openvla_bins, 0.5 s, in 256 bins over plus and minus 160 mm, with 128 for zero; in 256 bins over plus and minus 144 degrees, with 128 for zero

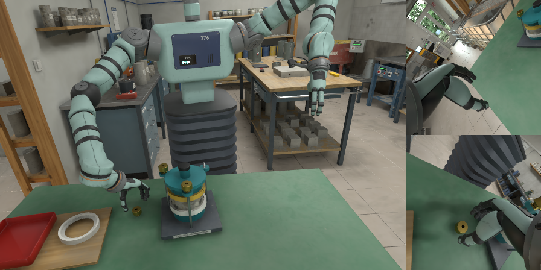R -219 219 805, 5 91 42, 65 -35 68, 55, tips 13 5 105, 20 72 105, 5 73 105. L 343 -83 772, 6 91 42, 18 -42 89, 55, tips 13 -5 105, 20 -73 106, 5 -73 105. Base. Camera 574, -7 -91 -42

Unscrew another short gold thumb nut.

127 72 102 131 169 147 173 128 128 128 128 128 128 128 128 128 127 128 128 128 128 128 177 128 128 128 128 128 128 128 128 128 128 128 128
